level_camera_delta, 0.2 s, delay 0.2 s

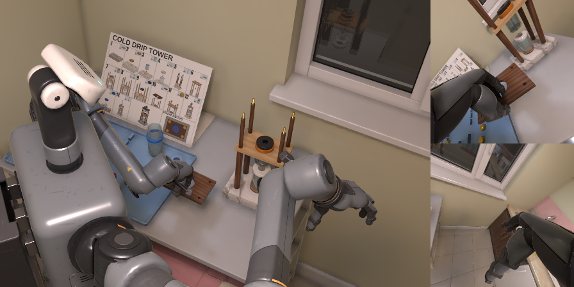R 284 977 733, 0 100 0, 92 0 40, 96, tips 17 -13 122, 29 106 123, 6 107 125, -18 107 121. L -61 1376 1125, -9 100 4, -45 0 -89, 20, tips 17 -29 123, 25 -65 124, 6 -66 124, -14 -43 57. Base. Camera 2315, 2 72 69, 100 -3 0

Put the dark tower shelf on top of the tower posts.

R500500500 L537408513499500499485t503477492i499512496m500511495r500500500 B500500500
